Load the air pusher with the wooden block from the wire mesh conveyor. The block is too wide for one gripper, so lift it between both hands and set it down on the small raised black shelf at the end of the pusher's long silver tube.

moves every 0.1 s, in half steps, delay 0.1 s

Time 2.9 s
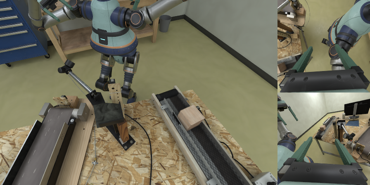C554 R406578430578526443437534430080e324620487 L492569441461592499480492598080e562562465

hold
R500504500 L500504500
R500512500e500512500 L500512500e500512500
R500524500e499524498 L500522500e498524501
R500534500e499534498 L500534500e498534501
R500542500e501542502 L500542500e502542499
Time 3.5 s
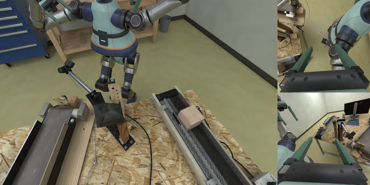C554 R406582430578526443437534430080e324623487 L492573441461592499480492598080e562565465

R500552500e500550507 L500552500e505548497
R500550500e500548507 L500552500e503548498
R500544500e501544502 L500544500e502544499
R500536500e501536497 L500534500e498536501
R500538500e499538498 L500538500e498538501
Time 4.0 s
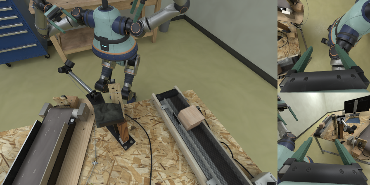C554 R406596431578526443437533430080e324638488 L492587441461592499480492598080e563579465

R500540500e500540500 L500542500e500542500
R500540500e500540500 L500542500e500540500
R500542500e500542500 L500542500e500542500
R500542500e500542500 L500540500e500540500
R500540500e500540500 L500538500e500540500
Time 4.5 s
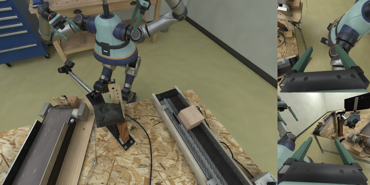C554 R406606431578526443437534430080e324647488 L492597441461592499480492598080e563588465

R500538500e499538498 L500538500e500538500
R500538500e500538500 L500538500e500540500
R500538500e499538498 L500538500e500538500
R500540500e500540500 L500540500e500540500
R500538500e499538498 L500538500e498538501
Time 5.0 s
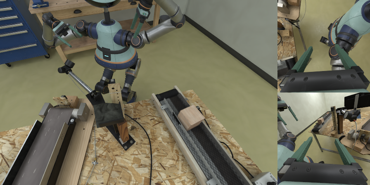C554 R406618431578526443437534430080e324660488 L492609441461592499480492598080e563602465

R500532500e500534493 L500532500e495534503
R500520500e500524493 L500520500e495524503
R500510500
L500502500
hold
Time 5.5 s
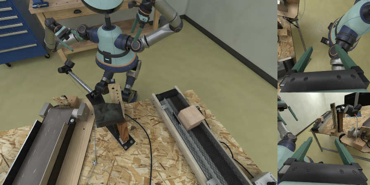C554 R406623430578526443437534430080e324665487 L492614441461592499480492598080e562607465

hold
hold
L510504489499496503477
L521504476500492504500
L531506463500486507500
L537508452499480510500
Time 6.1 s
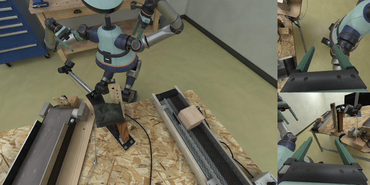C554 R406623430578526443437534430080e324665487 L495614437458591498476491597061e564609464

L544510446498476513500
L549510441499472514500
L547510442500468516500e518556480
L543510447500468516500e514546501
L542510449498468515500e513538522
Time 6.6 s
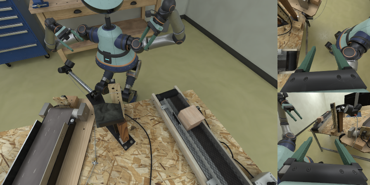C554 R406623430578526443437534430080e324665487 L508617422448584486454486588057e569623458

L543508451498466515500e510524541
L541508455499468514500e507516547
L541510455499468514500e505518536
R500500500 L539510456498468515500e505522527
L537508457498470515500e504520526
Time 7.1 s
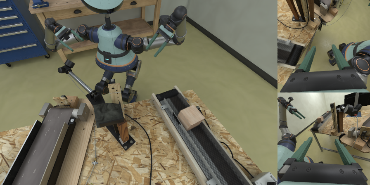C554 R406623430578526443437534430080e324665487 L520620408442574466431477568057e572632468

L537508457498470515500
L537508457500468516500
L538510459500468516500
L538510459499468517500
L538508461498468515500
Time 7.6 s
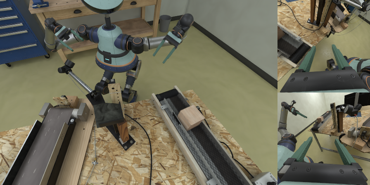C554 R406623431578526443437534430080e324665487 L529622397442565451419465548057e572635473

L538510461499468514500
L537510460499468517500
L537510460499468517500
L539510460498468515500
L539510460499468514500
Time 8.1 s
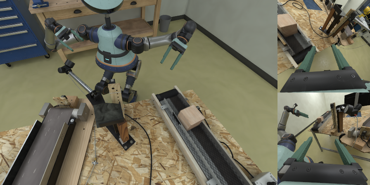C554 R406623431578526443437534430080e324665487 L541624385451555432415451521057e571637481

L539510460499470514500
L539512460499470517500
L543514458499468517500
L541512459498468515500
L543514458499468517500
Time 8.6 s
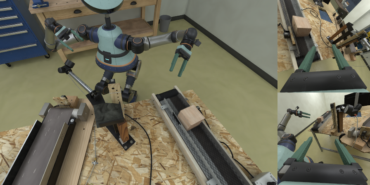C554 R406623431578526443437534430080e324665487 L551627375463548421421439499057e571637483

L544516457500468516500
L545516455499468514500
L543516456498468515500e500492493
L547518454499468517500e501488486
L549522450499470517500
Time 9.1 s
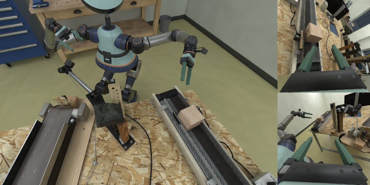C554 R406623431578526443437534430080e324665487 L563632363481543412435427478057e571634482

L552524446498468515500
L552528443499468514500
L548528444499474514500
L542530445500478512500
L531526454499486505500
